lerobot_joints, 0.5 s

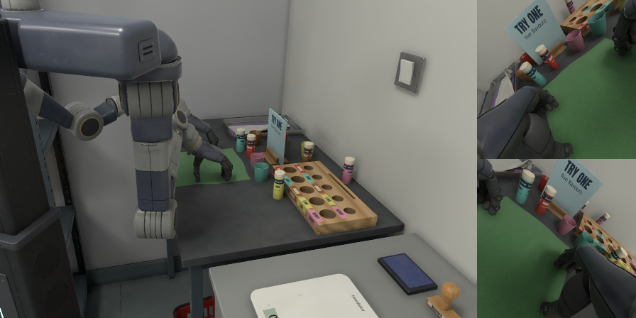R joints -30 5 14 108 -37 -95 62, 434 -215 875, 5 0 -100, 57 -82 3, 70, tips 15 4 124, 21 89 126, 4 89 125, -12 90 122, -28 91 108. L joints -20 57 -11 34 37 -63 -45, 607 -117 875, -3 -3 -100, -42 91 -2, 70, tips 15 -4 124, 21 -89 125, 4 -89 125, -13 -90 122, -27 -91 109. Torso joints 623. Base. Camera -564 -559 1451, 87 22 -44, 26 -96 3
{"right_j1.pos": -30.0, "right_j2.pos": 5.3, "right_j3.pos": 14.2, "right_j4.pos": 108.2, "right_j5.pos": -36.6, "right_j6.pos": -94.8, "right_j7.pos": 62.3, "right_grip.pos": 72, "right_thumb_x.pos": 15.1, "right_thumb_y.pos": 4.5, "right_thumb_z.pos": 124.5, "right_index_x.pos": 21.2, "right_index_y.pos": 88.7, "right_index_z.pos": 125.8, "right_middle_x.pos": 4.2, "right_middle_y.pos": 89.4, "right_middle_z.pos": 125.2, "right_ring_x.pos": -12.4, "right_ring_y.pos": 90.1, "right_ring_z.pos": 122.0, "right_little_x.pos": -27.9, "right_little_y.pos": 91.0, "right_little_z.pos": 108.2, "left_j1.pos": -19.8, "left_j2.pos": 56.6, "left_j3.pos": -11.0, "left_j4.pos": 33.7, "left_j5.pos": 36.8, "left_j6.pos": -62.6, "left_j7.pos": -45.3, "left_grip.pos": 72, "left_thumb_x.pos": 14.9, "left_thumb_y.pos": -4.2, "left_thumb_z.pos": 124.4, "left_index_x.pos": 20.8, "left_index_y.pos": -88.7, "left_index_z.pos": 125.5, "left_middle_x.pos": 3.9, "left_middle_y.pos": -88.9, "left_middle_z.pos": 125.4, "left_ring_x.pos": -12.8, "left_ring_y.pos": -90.1, "left_ring_z.pos": 121.9, "left_little_x.pos": -27.1, "left_little_y.pos": -90.8, "left_little_z.pos": 108.6, "t1.pos": 622.9, "forward.pos": 0.0, "left.pos": 0.0, "turn_left.pos": 0.0}

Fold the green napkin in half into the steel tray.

{"right_j1.pos": -30.1, "right_j2.pos": 5.3, "right_j3.pos": 14.2, "right_j4.pos": 107.6, "right_j5.pos": -36.7, "right_j6.pos": -94.3, "right_j7.pos": 62.7, "right_grip.pos": 55, "right_thumb_x.pos": 15.4, "right_thumb_y.pos": 15.0, "right_thumb_z.pos": 124.4, "right_index_x.pos": 21.2, "right_index_y.pos": 80.2, "right_index_z.pos": 125.8, "right_middle_x.pos": 4.2, "right_middle_y.pos": 79.4, "right_middle_z.pos": 125.2, "right_ring_x.pos": -12.4, "right_ring_y.pos": 81.1, "right_ring_z.pos": 122.0, "right_little_x.pos": -27.9, "right_little_y.pos": 83.0, "right_little_z.pos": 109.2, "left_j1.pos": -19.7, "left_j2.pos": 56.5, "left_j3.pos": -10.8, "left_j4.pos": 33.3, "left_j5.pos": 37.2, "left_j6.pos": -62.1, "left_j7.pos": -45.8, "left_grip.pos": 54, "left_thumb_x.pos": 14.5, "left_thumb_y.pos": -14.9, "left_thumb_z.pos": 124.3, "left_index_x.pos": 20.8, "left_index_y.pos": -79.2, "left_index_z.pos": 125.5, "left_middle_x.pos": 3.8, "left_middle_y.pos": -79.1, "left_middle_z.pos": 125.5, "left_ring_x.pos": -12.8, "left_ring_y.pos": -80.6, "left_ring_z.pos": 121.9, "left_little_x.pos": -27.1, "left_little_y.pos": -80.8, "left_little_z.pos": 109.6, "t1.pos": 622.6, "forward.pos": 0.0, "left.pos": 0.0, "turn_left.pos": 0.0}
